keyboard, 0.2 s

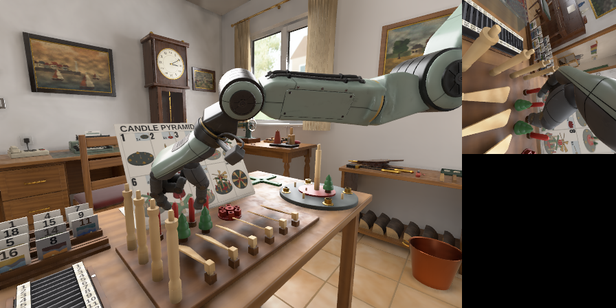R -108 176 441, 0 91 40, -100 0 -1, 29, tips 19 23 149, 19 89 150, 8 53 89, -14 48 79. Camera 273, 0 16 99, 100 1 0

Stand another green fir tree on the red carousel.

> f17 x1
